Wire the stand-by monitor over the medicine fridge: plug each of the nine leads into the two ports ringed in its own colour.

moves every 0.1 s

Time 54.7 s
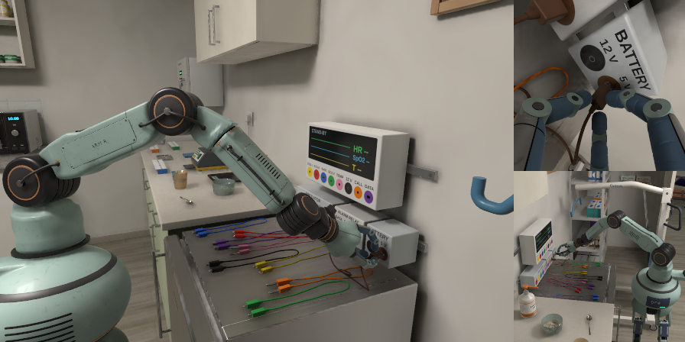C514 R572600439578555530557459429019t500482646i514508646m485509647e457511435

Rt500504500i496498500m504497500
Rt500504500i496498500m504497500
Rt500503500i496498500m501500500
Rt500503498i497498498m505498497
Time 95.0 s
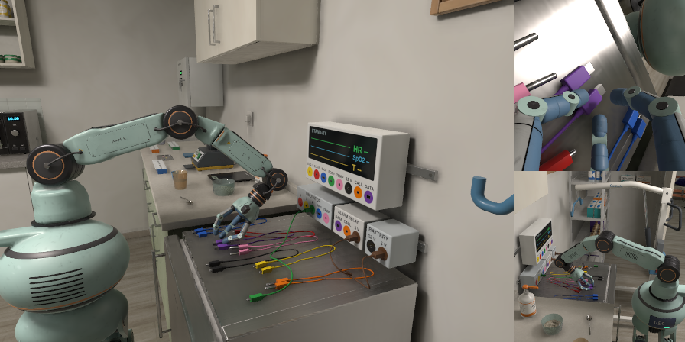C514 R472613494431568474437463568028t500478646i519511646m481511647e443523503

R500508501t500504500i496498500m504497500
R500506500
R501503499m504497500
R501502498t500503501i496498500m504497500
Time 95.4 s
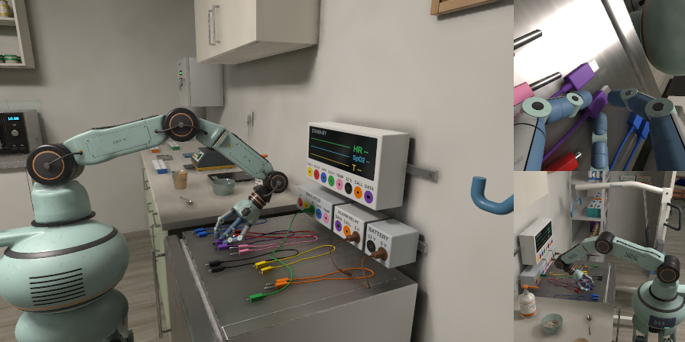C514 R472615494431568474437463569022t500482646i516510646m484510647e444525503

R501502498t500498501i496498500m500499500
R501502499i496498500
Rt500503499i495497497m508493496
Rt500508497i489493493m515489492
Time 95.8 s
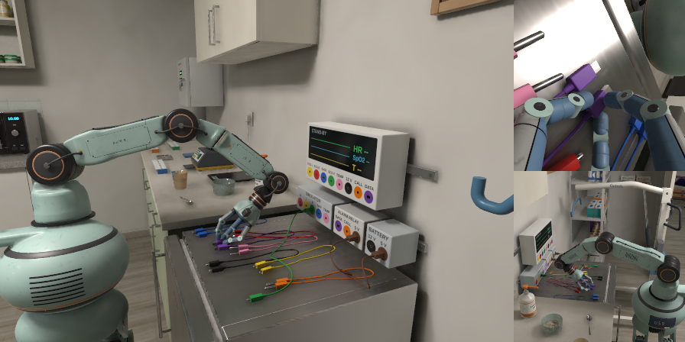C514 R473615494431568474437463569016t500484645i512507646m485511647e444526503

R500500500t500513494i485491489m520486488
R500494500i488493492m518486488
R500487500t500511495i495497498m513486491
R500483500t500509496i500501502m510487493
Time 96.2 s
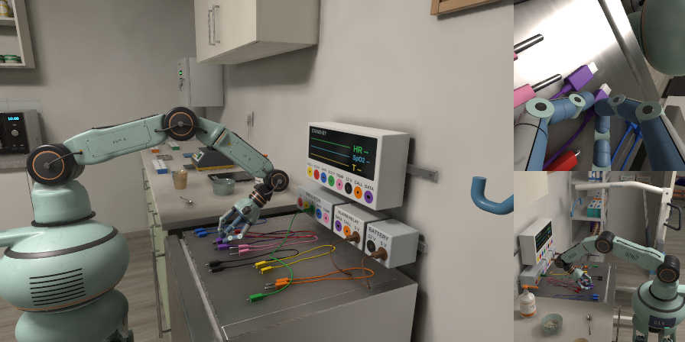C514 R473614494431568474437463569007t500485645i503502640m488511646e443524503

R500483500t500510496i502501502
R500490500t500510495
R500497500i500501500m510487492
hold
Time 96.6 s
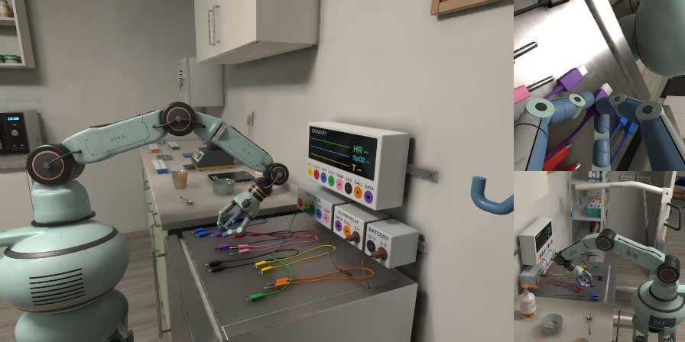C514 R473608494431568474437463568009t500484646i505502642m488510646e442521503

hold
Ri499499499m509485492
hold
R500498500499501499500
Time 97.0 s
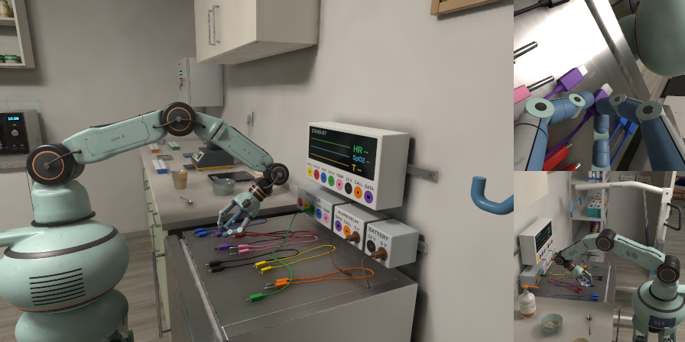C514 R473608494431568474437463568009t500484646i504503641m487510646e442521503

R500486500496505495500
R502474499493510490500
R509473497491516484500t500511495i500500501
R516479496489521479500
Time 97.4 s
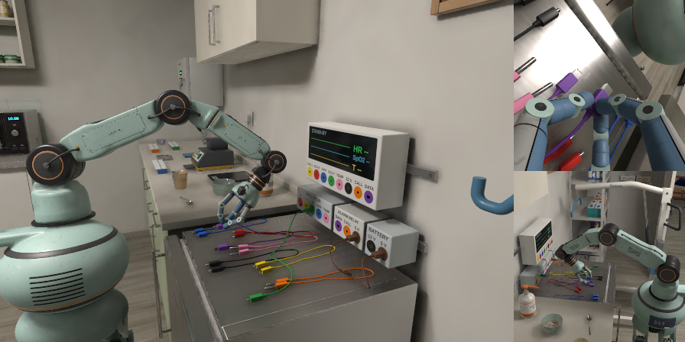C514 R475600493438575477444478580009t500484646i504502641m487510646e438511502

R521485495488525478500
R522489495490527478500t500512494i499499499m510484492
R522492495492527479500t500513494i497498498m511483491
R522493494493525481500t500515493i495497497m513482489
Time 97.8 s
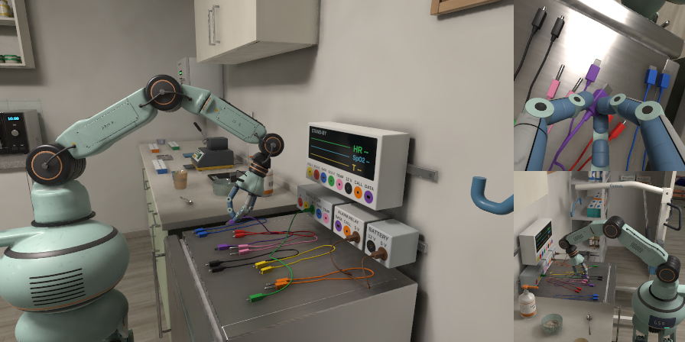C514 R484595491458589485477506597008t500484646i504502641m487509647e434501498

R519495496495522484500t500512494i501501500m509484492
R515497497497518487500t500513494i501500500m511483491
R516497496498520487500t500511494i503501501m509485492
R519496495499525485500i498499499m510486492
